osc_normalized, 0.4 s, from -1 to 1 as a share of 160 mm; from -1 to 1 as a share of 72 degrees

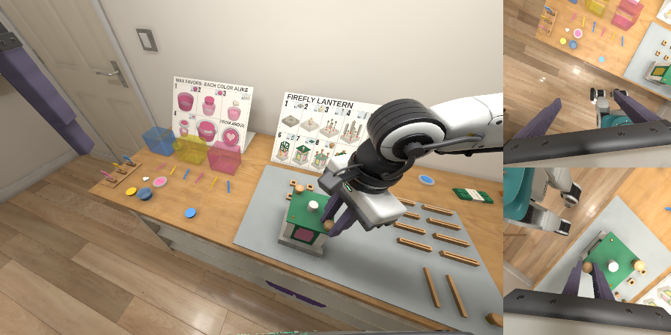R 322 -195 168, 0 0 -100, 98 20 0, 24. L 331 290 403, 0 0 -100, 18 -98 0, 128. Base. Camera 151 -3 544, 70 -3 -72, -4 -100 0

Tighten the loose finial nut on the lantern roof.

[0.000, 0.000, 0.000, 0.000, 0.000, 0.000, 0.47, 0.000, 0.000, 0.000, 0.000, 0.000, 0.000, -1.00, 0.000, 0.000, 0.000]
